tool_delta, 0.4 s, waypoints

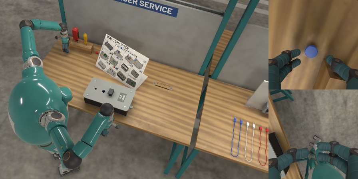R -48 1417 703, 0 100 0, -48 1 -87, 15, tips 0 -17 129, 12 15 130, -12 15 130. L -454 1688 1610, 1 100 0, 6 0 100, 54, tips 0 36 146, 12 -35 147, -12 -35 147. Base. Camera 1737, 6 81 58, 100 -8 0

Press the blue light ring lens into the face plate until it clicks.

R500500500500500500499t500500500i500500500m500500500 L503496525500501499485t500494500i500505500m500505500 B500500500
